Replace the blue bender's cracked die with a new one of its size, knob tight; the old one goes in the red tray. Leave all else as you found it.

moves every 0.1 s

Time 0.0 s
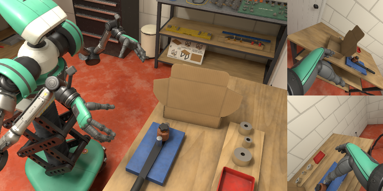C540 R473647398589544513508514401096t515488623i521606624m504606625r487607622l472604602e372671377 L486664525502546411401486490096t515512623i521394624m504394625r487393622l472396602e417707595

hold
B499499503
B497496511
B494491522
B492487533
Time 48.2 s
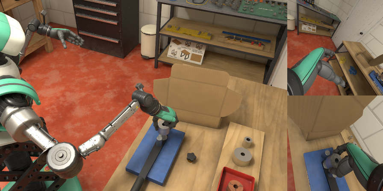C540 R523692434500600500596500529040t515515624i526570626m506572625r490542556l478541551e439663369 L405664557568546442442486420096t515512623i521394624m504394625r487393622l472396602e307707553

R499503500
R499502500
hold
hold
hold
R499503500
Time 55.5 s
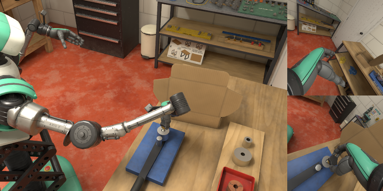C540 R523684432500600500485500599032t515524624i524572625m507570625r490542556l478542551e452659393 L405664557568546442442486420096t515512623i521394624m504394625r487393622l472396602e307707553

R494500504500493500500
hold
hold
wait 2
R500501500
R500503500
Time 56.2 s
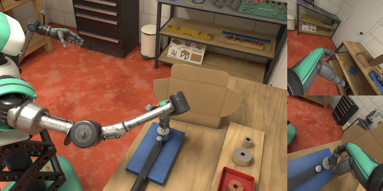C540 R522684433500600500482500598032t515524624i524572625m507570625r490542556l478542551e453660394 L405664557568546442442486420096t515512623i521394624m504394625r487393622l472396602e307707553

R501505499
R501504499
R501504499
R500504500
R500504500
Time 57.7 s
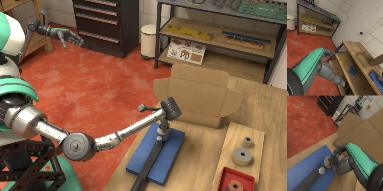C540 R522689433500600500520500598032t514523624i524571625m507570625r490542556l478542551e448665384 L405664557568546442442486420096t515512623i521394624m504394625r487393622l472396602e307707553

R498501499500554500500
R498501500500555500500
R498501500500555500500
R498501500500555499500e492491488
R498501500500556499500
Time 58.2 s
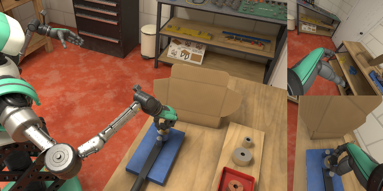C540 R522689432500600500594500535032t514524624i524572625m507571625r490543556l478542551e438662368 L405664557568546442442486420096t515512623i521394624m504394625r487393622l472396602e307707552

R498501501500557499500t505515496
R499501501500559500500
R499500501499556500500t503511498i499493499m499494499
R499500501499536500500t500503500i500498500m500499500
R499500497499516500500t499500500i500501500m500501500
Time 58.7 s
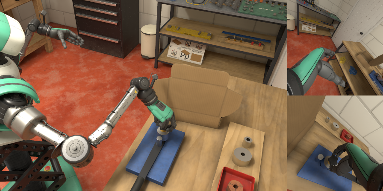C540 R521689432500600501588500453033t515523624i525572625m506571625r490543556l478542551e446667381 L405664557568546442442486420096t515512623i521394624m504394625r487393622l472396602e307707553

R500502481t499499500i500502500m501502500
R502503469499500500500t499499500i500502500m500503500
R508501478500495500500t499500500i500503500m500503500
R511500499500491500500t500495500i500506500m500506500r500499502l500499501
R509499519500489500500t500494500i499504500
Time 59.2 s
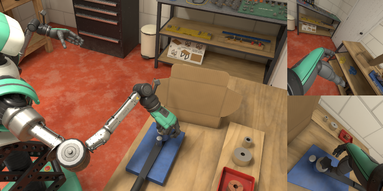C540 R525690425500600500591500459043t512519624i524577625m507576625r490542557l478541552e444666377 L405664557568546443442486420096t515512623i521394624m504394625r487393622l472396602e307707552

R506500529500488500500t501495500r500498506l500498505
R511499529500488500500t506497500r500499504l500499504
R519499522500488499500t510502500e509499516
R524500509500488499500t510508500r500500502l501500502
R523500495500489499500t506512500
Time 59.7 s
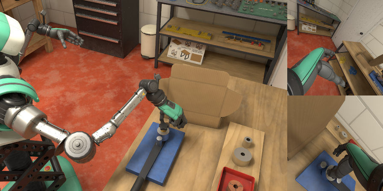C540 R532690436500600500598500481055t520508624i524578625m507578625r490541562l478540557e448667385 L405664557568545442442486420096t515512623i521394624m504394625r487393622l472396602e307707553

R515500483500489500500t501512500r500500502
R505500476500489500500t497511500r500500502l500500502
R493501475500488500500r500500502
R482502481500488500500t491497501
R476503496500487500500t489490501r500499501l500500501
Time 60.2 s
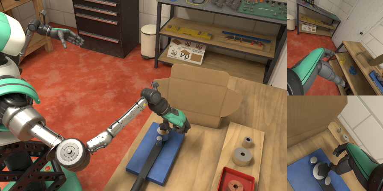C540 R531690426500600500600500501035t517528623i524578625m507578625r490541565l478539559e444665376 L405664557568546442442486420096t515512623i521394624m504394625r487393622l472396602e307707553

R476502513500487500500t492485501r500499501
R484501526500488500500t496485501
R494500532500488500500t502487501
R506500531501488500500t507494501
R516500523501488500500t510503501
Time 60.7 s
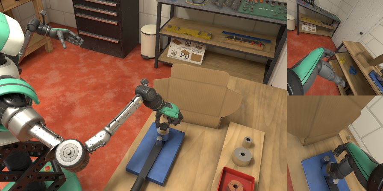C540 R527690439500600500597500523062t511501624i524578625m507578625r490540566l478539559e443666376 L404664557568545442442486420096t515512623i521394624m504394625r487393622l472396602e307707553

R521501508500488500500t509510501
R522502494500488500500t503513500
R516501481500489500500t498515500
R507502473500488500500t493512500
R494502473500488499500t488504500
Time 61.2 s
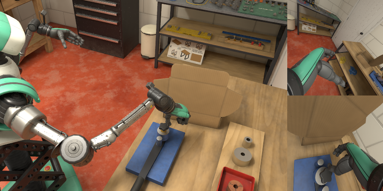C540 R535690435500600500590500543037t522526623i524578625m507578625r490540566l478539559e446666380 L405664558568546442442486420096t515512623i521394624m504394625r487393622l472396602e306707553

R481503482500488500500t488494501
R473503499500487500500t491488501
R473501515500487500500t496486502
R480500525500488500500t502488501e500499499
R491500530500488501500t508493501e507503511
